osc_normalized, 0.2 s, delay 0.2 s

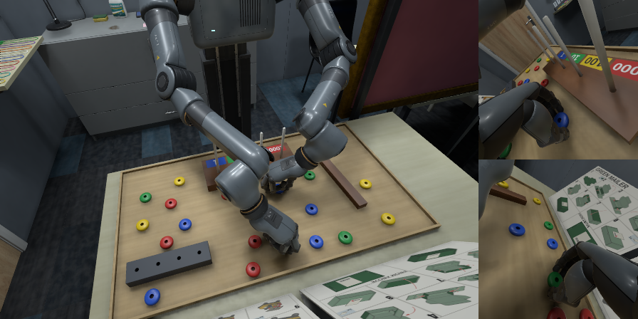R 717 -60 23, 2 0 -100, 69 72 1, 29, tips 16 23 124, 25 68 125, 6 68 124, -13 40 63. L 555 3 22, 0 0 -100, 22 97 0, 29, tips 17 -23 124, 25 -68 125, 6 -68 124, -13 -41 64. Base. Camera 979 -208 631, -68 15 -72, 26 96 -4

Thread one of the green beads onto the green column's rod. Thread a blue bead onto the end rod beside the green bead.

[-0.003, -0.002, 0.062, 0.000, 0.000, 0.000, 0.71, 0.000, 0.000, 0.000, 0.000, 0.000, 0.000, 0.000, 0.000, 0.000, 0.000, 0.000, -0.013, 0.000, 0.000, 0.000, 0.000, 0.000, 0.000, 0.71, 0.000, 0.000, 0.000, 0.000, 0.000, 0.000, 0.000, 0.000, 0.000, 0.000, 0.000, -0.016, 0.000, 0.000, 0.000]
